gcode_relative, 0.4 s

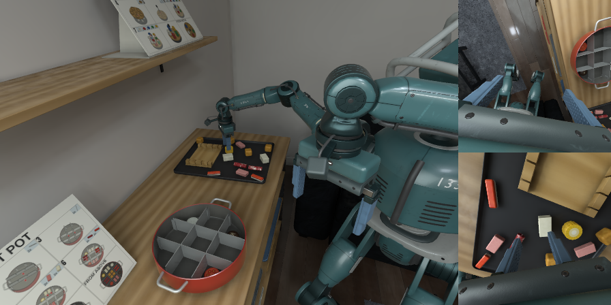R 91 -770 106, 0 0 -100, -37 -93 0, 48. L 414 -51 402, 0 0 -100, 0 -100 0, 110. Base. Camera 741 111 725, -51 -68 -52, -78 63 -6

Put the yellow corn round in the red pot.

M100 (base) 13.3 -52.5 -4.5
